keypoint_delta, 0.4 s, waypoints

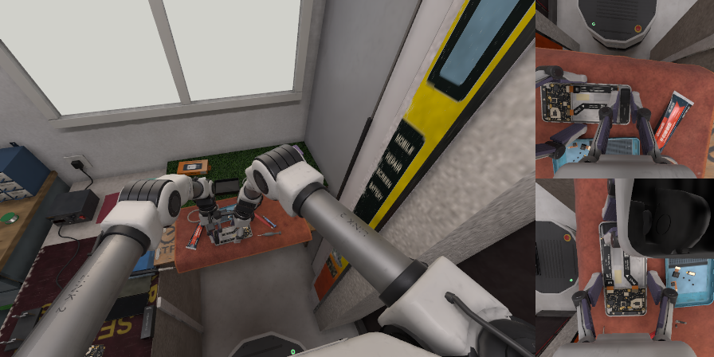R -132 792 425, -31 95 -9, -28 0 96, 71. L -203 781 395, 11 93 -36, -96 0 -28, 18. Camera 807, 0 74 67, 100 0 0

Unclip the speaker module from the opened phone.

R500504499498500510504500491 L500501500505500502494500499
